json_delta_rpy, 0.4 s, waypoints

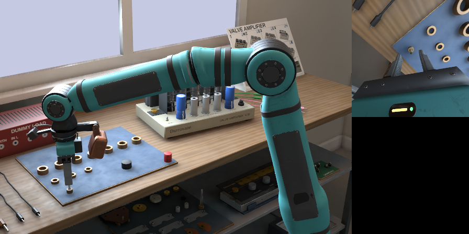R 643 386 64, 0 0 -100, 81 -59 0, 45. Camera -352 1100 762, 59 -70 -40, -76 -64 1

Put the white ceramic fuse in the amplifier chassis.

{"arm": {"position": {"x": 0.9, "y": 0.0, "z": -21.0}, "grip": 0.18}}
